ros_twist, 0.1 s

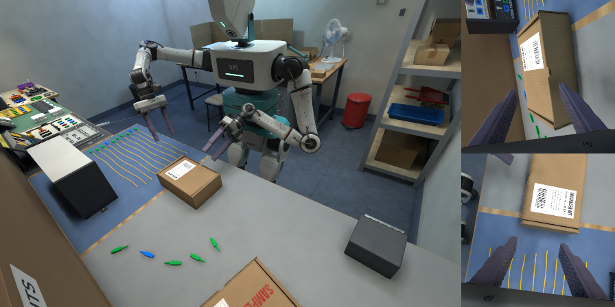R 489 -159 187, 11 34 -93, 99 -2 11, 70. L 424 48 118, 87 -21 -44, -45 1 -89, 70. Base. Camera 900 610 660, -58 -54 -60, -62 78 -11

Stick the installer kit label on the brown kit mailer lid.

finished: true
